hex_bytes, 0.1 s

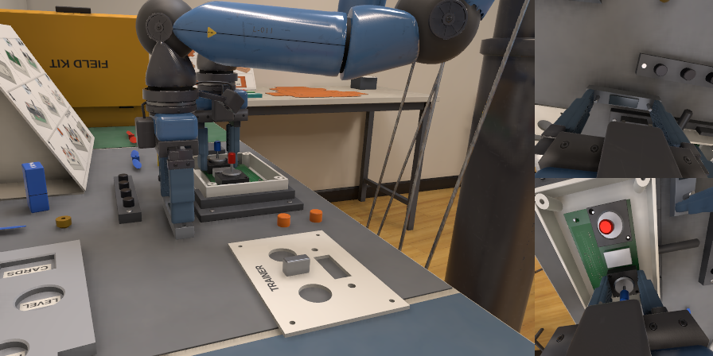R -82 196 713, 0 100 0, -93 0 -37, 43. L -121 206 546, 1 100 0, -35 0 94, 94. Base. Camera 238, 1 30 95, 100 -3 0

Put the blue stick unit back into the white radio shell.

800800800800800800A61800800800800800800007800800800
